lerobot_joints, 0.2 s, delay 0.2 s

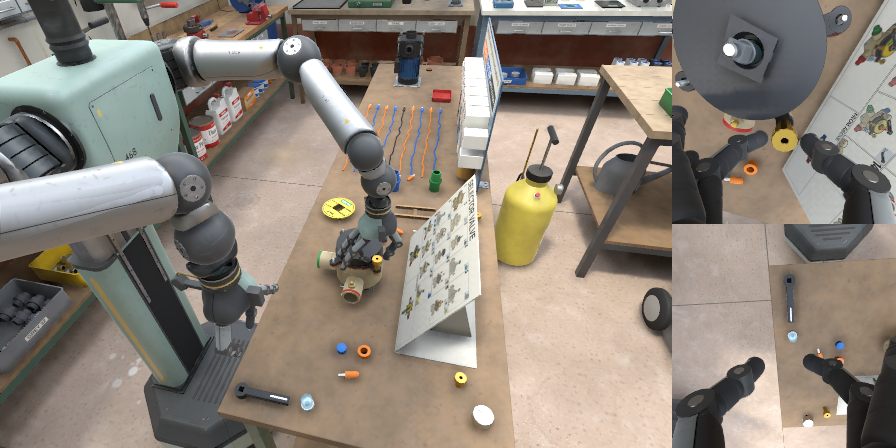R joints 123 56 -123 121 -77 13 60, 453 -300 291, 1 1 -100, -1 100 1, 36, tips 0 -28 145, 23 99 133, 0 26 147, -23 101 131. L joints 97 3 -126 63 -60 22 -6, 634 56 158, 1 0 -100, 94 35 0, 30, tips 0 25 144, 23 -91 138, 0 -23 146, -23 -89 139. Torso joints 819. Base. Camera 722 -619 857, -21 73 -65, 97 23 -5
{"right_j1.pos": 123.0, "right_j2.pos": 56.1, "right_j3.pos": -122.8, "right_j4.pos": 121.0, "right_j5.pos": -76.5, "right_j6.pos": 12.5, "right_j7.pos": 60.5, "right_grip.pos": 29, "right_thumb_x.pos": 0.0, "right_thumb_y.pos": -27.9, "right_thumb_z.pos": 144.9, "right_index_x.pos": 23.0, "right_index_y.pos": 98.7, "right_index_z.pos": 132.6, "right_middle_x.pos": 0.0, "right_middle_y.pos": 26.1, "right_middle_z.pos": 146.7, "right_ring_x.pos": -23.0, "right_ring_y.pos": 101.0, "right_ring_z.pos": 130.7, "left_j1.pos": 97.5, "left_j2.pos": 2.9, "left_j3.pos": -126.0, "left_j4.pos": 62.5, "left_j5.pos": -60.0, "left_j6.pos": 22.0, "left_j7.pos": -6.2, "left_grip.pos": 24, "left_thumb_x.pos": 0.0, "left_thumb_y.pos": 24.9, "left_thumb_z.pos": 143.9, "left_index_x.pos": 23.0, "left_index_y.pos": -91.0, "left_index_z.pos": 138.0, "left_middle_x.pos": 0.0, "left_middle_y.pos": -23.0, "left_middle_z.pos": 145.9, "left_ring_x.pos": -23.0, "left_ring_y.pos": -89.1, "left_ring_z.pos": 138.8, "t1.pos": 818.6, "forward.pos": 0.0, "left.pos": 0.0, "turn_left.pos": 0.0}

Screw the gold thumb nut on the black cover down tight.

{"right_j1.pos": 123.1, "right_j2.pos": 56.1, "right_j3.pos": -122.8, "right_j4.pos": 121.0, "right_j5.pos": -76.5, "right_j6.pos": 12.5, "right_j7.pos": 60.5, "right_grip.pos": 29, "right_thumb_x.pos": 0.0, "right_thumb_y.pos": -27.6, "right_thumb_z.pos": 144.8, "right_index_x.pos": 23.0, "right_index_y.pos": 102.8, "right_index_z.pos": 128.6, "right_middle_x.pos": 0.0, "right_middle_y.pos": 26.7, "right_middle_z.pos": 146.7, "right_ring_x.pos": -23.0, "right_ring_y.pos": 103.2, "right_ring_z.pos": 128.5, "left_j1.pos": 97.3, "left_j2.pos": 2.6, "left_j3.pos": -126.2, "left_j4.pos": 62.0, "left_j5.pos": -60.0, "left_j6.pos": 22.2, "left_j7.pos": -6.4, "left_grip.pos": 26, "left_thumb_x.pos": 0.0, "left_thumb_y.pos": 25.9, "left_thumb_z.pos": 144.9, "left_index_x.pos": 23.0, "left_index_y.pos": -101.0, "left_index_z.pos": 130.0, "left_middle_x.pos": 0.0, "left_middle_y.pos": -23.7, "left_middle_z.pos": 146.7, "left_ring_x.pos": -23.0, "left_ring_y.pos": -100.8, "left_ring_z.pos": 130.9, "t1.pos": 818.5, "forward.pos": 0.0, "left.pos": 0.0, "turn_left.pos": 0.0}
